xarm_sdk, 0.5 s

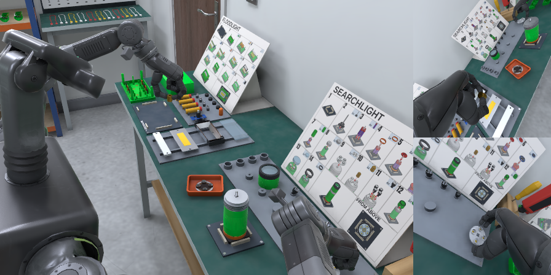R 563 -248 837, 5 -1 -100, 98 -17 5, 55, tips 15 12 124, 24 82 125, 6 82 125, -10 40 66, -21 39 59. L 493 350 1007, 0 0 -100, -77 64 0, 4, tips 17 -34 106, 18 -60 108, 6 -45 63, -11 -43 56, -22 -42 51. Base. Camera 33 -611 1533, 44 72 -53, 85 -52 0
right.set_servo_cartesian([562.9, -248.3, 837.1, 176.9, 0.0, 80.3])
right.set_gripper_position(486)
right.move_thumb(15.5, 11.9, 124.2)
right.move_index(24.0, 81.7, 125.2)
right.move_middle(5.9, 81.9, 125.1)
right.move_ring(-10.0, 40.4, 65.7)
right.move_little(-21.5, 38.8, 59.4)
left.set_servo_cartesian([493.3, 349.7, 1007.0, 179.9, -0.1, -129.9])
left.set_gripper_position(33)
left.move_thumb(17.3, -33.5, 105.8)
left.move_index(18.1, -59.6, 107.8)
left.move_middle(6.3, -44.7, 62.6)
left.move_ring(-10.5, -43.1, 55.8)
left.move_little(-22.0, -41.7, 50.8)
base.move(0.0, 0.0, 0.0)

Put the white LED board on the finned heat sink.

right.set_servo_cartesian([562.8, -247.9, 829.3, 177.0, 0.0, 80.2])
right.set_gripper_position(352)
right.move_thumb(15.0, 17.4, 124.3)
right.move_index(23.5, 74.7, 125.2)
right.move_middle(6.3, 74.9, 125.1)
right.move_ring(-10.0, 40.4, 65.9)
right.move_little(-21.2, 38.8, 59.4)
left.set_servo_cartesian([493.3, 349.7, 1006.9, 179.9, -0.1, -129.9])
left.set_gripper_position(0)
left.move_thumb(18.5, -39.6, 102.7)
left.move_index(19.3, -52.8, 103.7)
left.move_middle(6.2, -44.8, 63.2)
left.move_ring(-10.7, -43.3, 55.6)
left.move_little(-21.6, -41.7, 50.7)
base.move(-0.2, -0.1, 0.0)
